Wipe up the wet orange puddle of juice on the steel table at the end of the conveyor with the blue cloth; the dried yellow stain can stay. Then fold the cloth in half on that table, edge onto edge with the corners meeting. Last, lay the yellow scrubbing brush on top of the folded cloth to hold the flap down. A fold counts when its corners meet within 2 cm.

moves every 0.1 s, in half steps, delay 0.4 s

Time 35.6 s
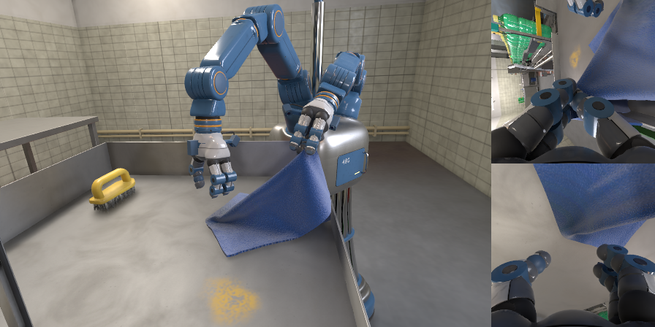C519 R479563402497599488561493421057t500459616i515539617m485539617e515474469 L531542398451554431508581558000t500504615i517495618m481490620e587507506

R505506502511544490500
R501502502508526494500
hold
hold
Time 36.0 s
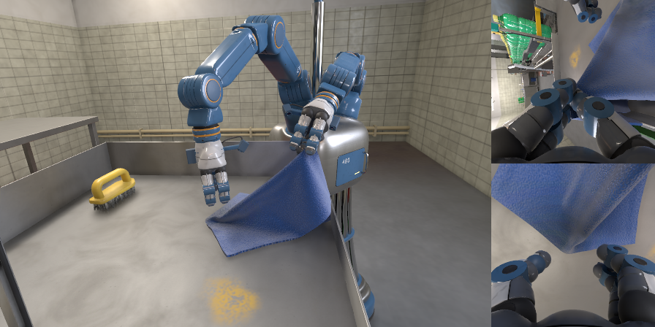C519 R481566402506600496521495402057t500459616i515539617m485539617e515481465 L531542398451554431508581558000t500504615i517495618m481490620e587507506

hold
R505508502498502501500t500497500i500503500m500502500
R512516506498506501500t500492500i500508500m500508500
R514518507501508502500t500491500i500509500m500508500
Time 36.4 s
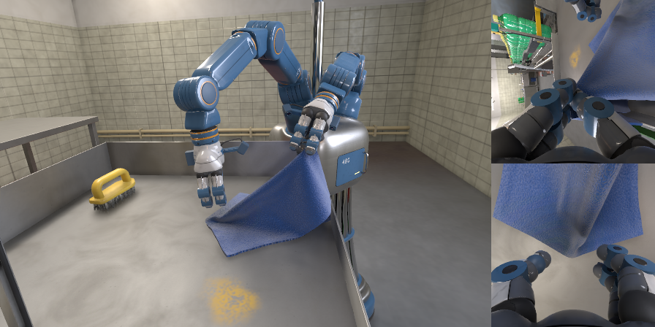C519 R482567402511599500500500400057t500459616i515539617m485539617e515484463 L531542398451554431508581558000t500504615i517495618m481490620e587507506

R513518505501508502500i500507500m500507500
R513520505501508502500
R513520505500510500500
R512522506498508501500
